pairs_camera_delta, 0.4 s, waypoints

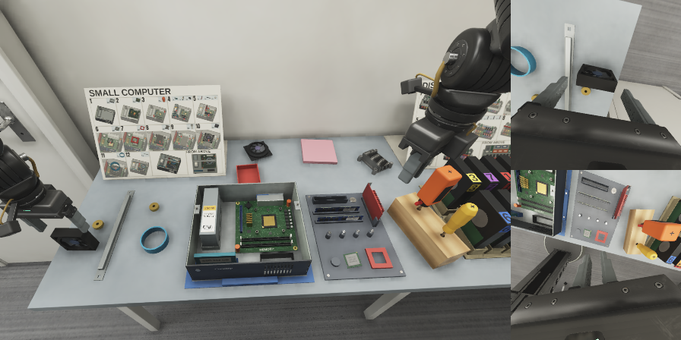R 290 6 467, 0 69 73, 85 -38 36, 17. L -479 141 620, 0 68 73, -100 -1 1, 98. Base. Head -3 47. Camera 651, 0 -68 -73

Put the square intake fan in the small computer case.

R: position x=+0 y=+0 z=+0 | L: position x=-2 y=+32 z=+34 rotation rx=-0.1 ry=-0.7 rz=+0.0 | base forward=+0 left=+0 turn_left=+0.0 | head pan=+0.2 tilt=+0.1
